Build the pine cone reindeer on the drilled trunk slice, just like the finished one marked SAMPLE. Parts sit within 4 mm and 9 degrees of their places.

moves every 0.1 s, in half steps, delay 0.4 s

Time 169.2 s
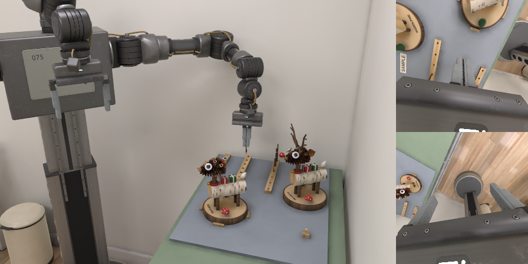C522 R426579476500600500410500456110e364494504 L543651578496599484403500525001e522565641

B557498463
B563498459
R496500498 B568497455
B570497454
L498498498 B571497453
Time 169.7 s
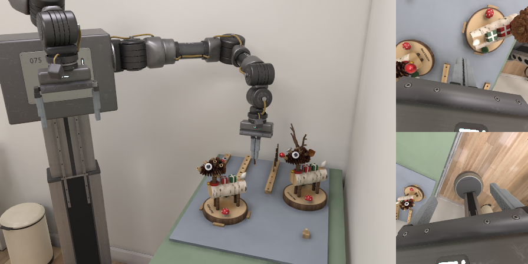C522 R423579452500600500406500465110e363494486 L549651542494599484406500534001e534565607

B569497455
B565497457
B560497460
B553498466
B544499473
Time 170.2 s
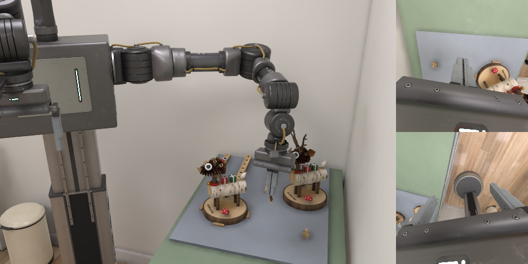C522 R412579411500600500402500480110e359494456 L552651479492599486413499549001e547565546

B535499479
R501496508 L501498508 B523499484
L501498508
R501496510 B502500503
B499500513
